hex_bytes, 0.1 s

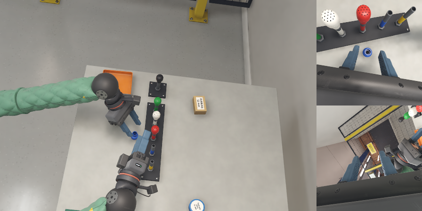R 67 1086 548, 28 -7 96, -27 95 15, 46. L 43 1282 683, 49 82 -28, -49 0 -87, 46. Camera 1350, 9 85 52, 99 -10 0

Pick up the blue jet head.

8008007FF80080080094D7EA7FD83680080080094C
